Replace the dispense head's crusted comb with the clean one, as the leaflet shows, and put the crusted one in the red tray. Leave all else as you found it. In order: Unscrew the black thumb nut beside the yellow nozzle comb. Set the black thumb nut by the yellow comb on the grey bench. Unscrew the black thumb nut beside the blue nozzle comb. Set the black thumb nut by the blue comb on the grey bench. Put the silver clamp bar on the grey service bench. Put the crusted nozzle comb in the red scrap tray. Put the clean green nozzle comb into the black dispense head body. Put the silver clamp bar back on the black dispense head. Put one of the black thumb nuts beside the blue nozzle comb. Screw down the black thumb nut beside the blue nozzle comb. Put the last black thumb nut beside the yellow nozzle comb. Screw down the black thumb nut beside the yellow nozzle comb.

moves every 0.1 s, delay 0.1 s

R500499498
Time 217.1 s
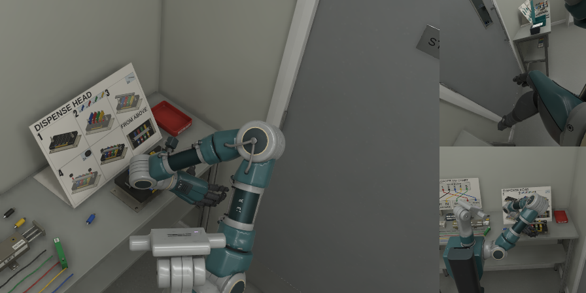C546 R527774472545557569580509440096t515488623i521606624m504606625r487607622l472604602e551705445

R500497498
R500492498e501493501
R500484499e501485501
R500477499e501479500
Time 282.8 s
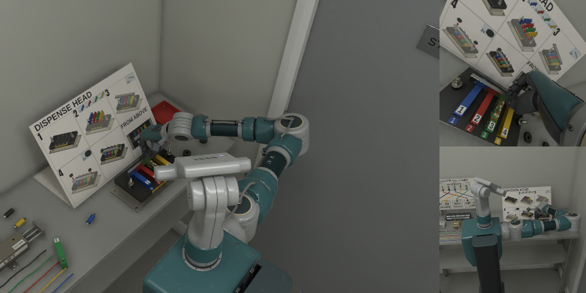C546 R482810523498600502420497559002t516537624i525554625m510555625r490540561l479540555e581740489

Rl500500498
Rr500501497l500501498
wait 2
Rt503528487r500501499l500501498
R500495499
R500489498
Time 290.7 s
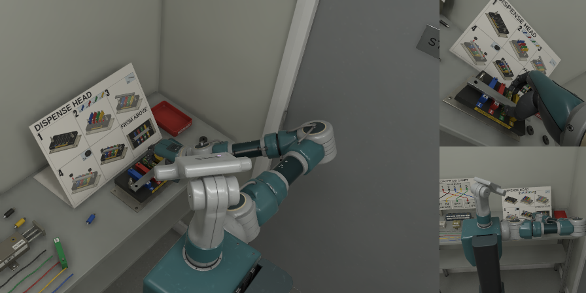C546 R489806508480597516422475557035t515522625i523572625m506572625r490540566l479539560e594735481

R497499500490502489500
R498499499492501492500
R499499499495500495500
hold
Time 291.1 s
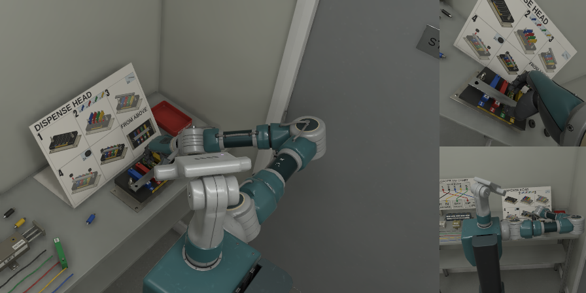C546 R488806508495600503420494560035t515522625i523572625m506572625r490540566l479539560e590736484

hold
hold
hold
hold
R499508499t500501500
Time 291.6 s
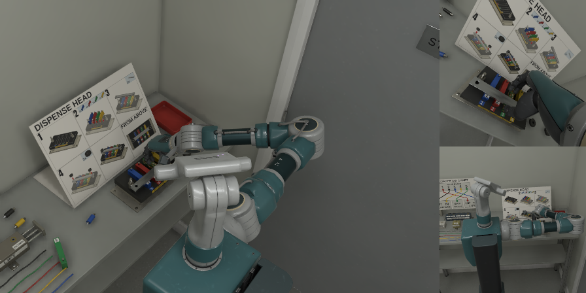C546 R488806508496600502420495560035t515522625i523572625m506572625r490540566l479539560e590737484

R498516500t501506499i500498500m500497499l500500499
R497519501t500502500m500498500l500501500
R498515501t501505499i500498500m500497500
R499509499t500498500m500499500
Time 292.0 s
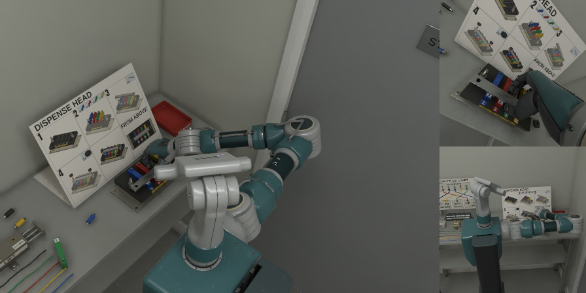C546 R487812509496600502420495560029t515526624i523570625m506570625r490540566l479539560e588738486

R500503498501500500500
Rl500499500
Rm500501500
R500502498i501501500m500501500
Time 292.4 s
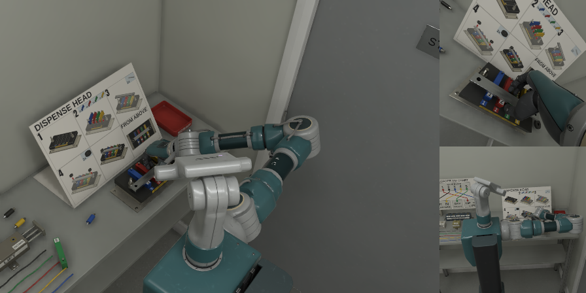C546 R487813509495600503420494560031t515524624i524569625m506570625r490540566l479539560e588738486

Rm500501501
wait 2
Rt500504500i500497500m500496500
hold
Rt500504500i500496500m500496500
Rt500499500i500496500m500496500
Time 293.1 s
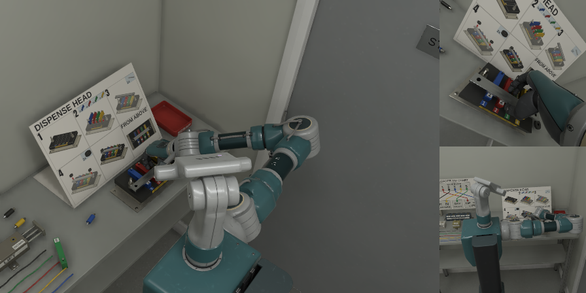C546 R487813509495600503420494560026t515527624i524568625m506567625r490540566l479539560e587738486

Ri500496500m500496500
Ri500495500m500496500
Ri500495500m500496500
Ri499495500m500501500
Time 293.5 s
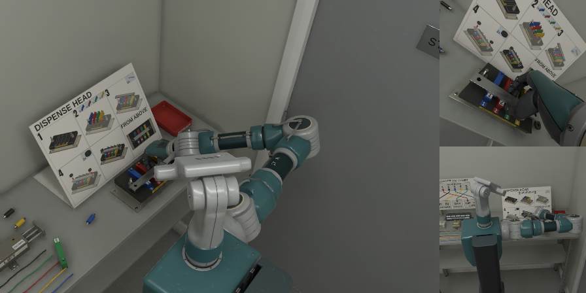C546 R487812509495600503420494560024t515525624i524566626m506563625r490540566l479539560e587738486

Ri499494500
Ri499493500
Ri500493499
Rt500506499i499495498m500498499
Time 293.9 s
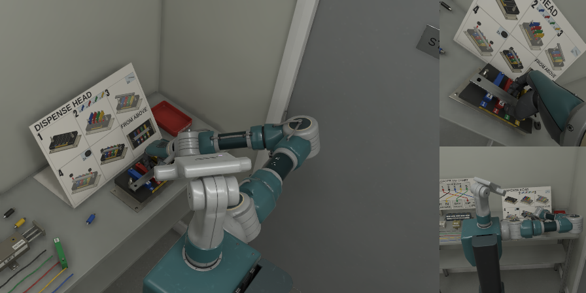C546 R487812509495600503420494560023t515525624i524562627m506564625r490540566l479539560e588738486

Rt502518495i498492496m500493497r500501498l500501498
Rt503528491i498487495m500488495r500500497l501500497
Rt503528491i498485495m500489496l501500497
Rt503526491r500500497l501501497
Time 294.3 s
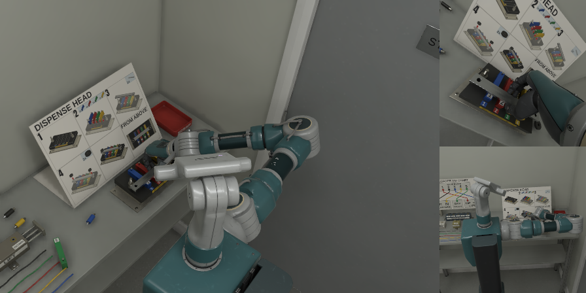C546 R487812509495600503420494560018t515528624i524561625m507562624r491540564l479539557e588738486

Ri497484494r500500497l501500497
Rm499489495l500500498
Rr499500497l500500498
hold
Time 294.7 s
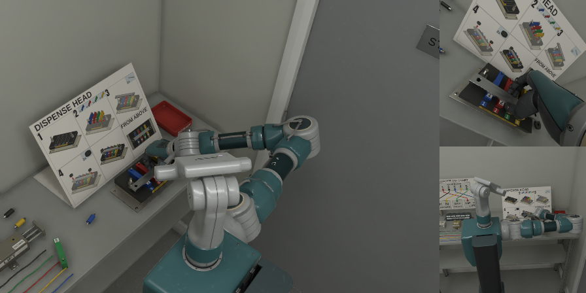C546 R487812509495600503420494560018t515528624i524561626m507562624r490540559l479540554e588738486

R502500498r500501497l500501498
R502494498
R501486498
R500479498r499501499l500501499
R502475500
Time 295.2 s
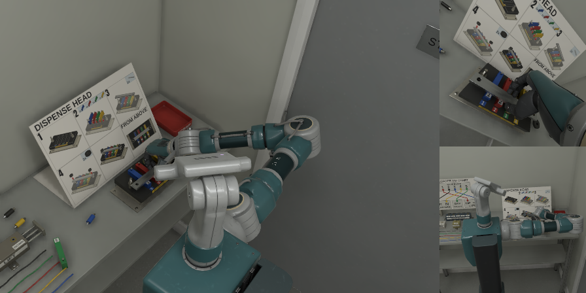C546 R487809509496600503420495560017t515529624i524561626m507560623r491541557l479541552e589737485

R506470507
R514474518r500502499
R524485532500501500500t502516494i499494499m499489496
R531495542i499492498
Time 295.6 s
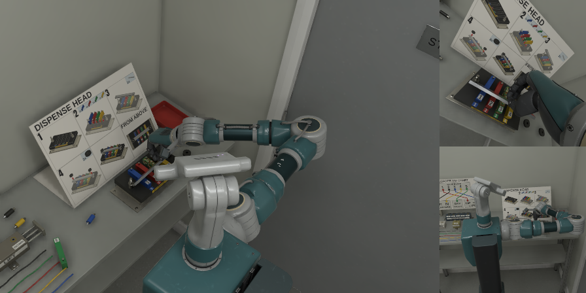C546 R491799514496600503420495560000t516544619i523551622m506552620r490542556l478541551e593734481

R533499544500502500500t499490505i501506503m500507505r500497510l501498508
R521499528t499494504i501500502m501503504r500497510
R508499510t499497503m501501503
Rt500503501i500496500m500497501
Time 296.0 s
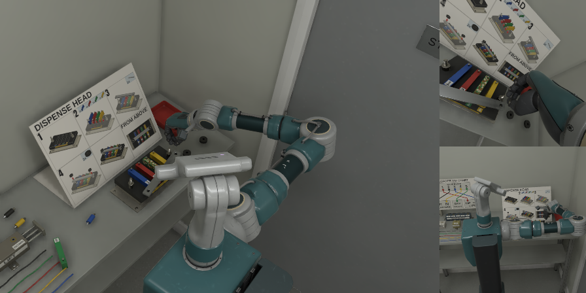C546 R501799529496600503422495562002t515538623i524554625m506556624r490540564l479539558e596732479

Rt500504501m500496501
Ri500500501m500497500
Rt500494502i501511503m499494496
R500499499t499476503i499529504m498487481
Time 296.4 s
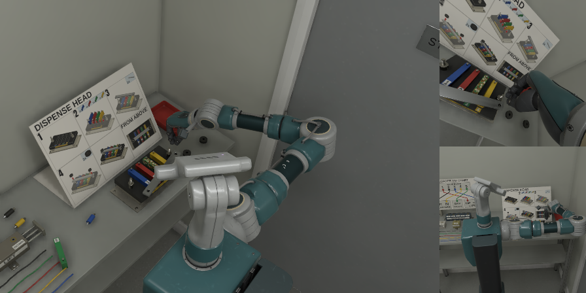C546 R501799529496600503422495562000t515540625i524552626m507551626r490540566l479539559e596732479

Rt499465502i494544500m498487464
Rt501462498i492539496m500496461
Rt502473496i495524495m501505471
Rt501481496i496511497
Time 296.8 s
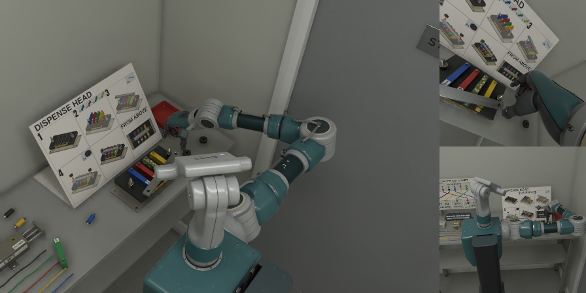C546 R501798529496600503422495562052t515502627i518598626m505539584r490540566l479539559e596732479

Rm501503495
Ri498502499
R499501495500499500500t500506501i499497501
R496503488502497499500t500511501i500492501
